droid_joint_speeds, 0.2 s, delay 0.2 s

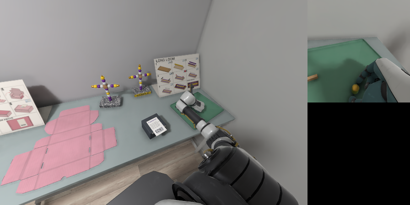R joints 7 47 79 3 -94 141, 350 -681 21, 30 -35 -89, -76 -65 0, 18, tips 15 23 124, 15 71 125, 6 43 74, -10 40 66, -22 39 59. Torso joints 305. Base. Head -35 41. Camera 91 -55 628, 57 -43 -70, -58 -81 4

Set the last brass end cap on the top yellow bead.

[0.02, 0.01, -0.04, 0.01, 0.03, -0.02, 0.84, 0.000, -0.012, 0.000, 0.000, 0.010, 0.000, 0.000, 0.000, 0.000, 0.000, 0.000, 0.000, 0.000, 0.000, 0.000, 0.000, 0.000, 0.000, 0.00, 0.00, 0.00]
